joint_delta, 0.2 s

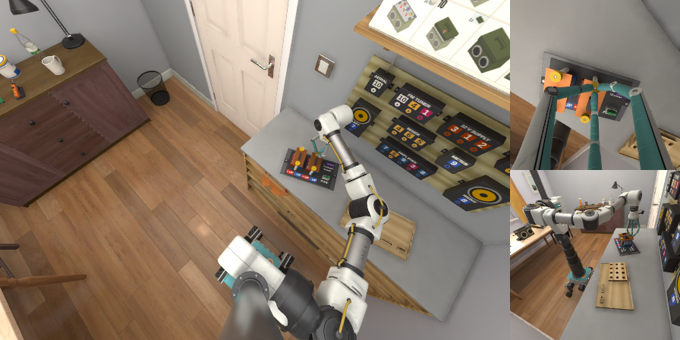R joints 79 0 -74 66 72 -99 147, 658 101 107, 0 0 -100, 11 -99 0, 9, tips 0 -11 199, 10 6 200, -10 5 200. Torso joints 362. Base. Camera 51 35 1044, 31 26 -92, 63 -77 0

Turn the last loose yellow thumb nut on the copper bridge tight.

R519508467503534521117499t500500500i500499500m501501499 T501 B500500500
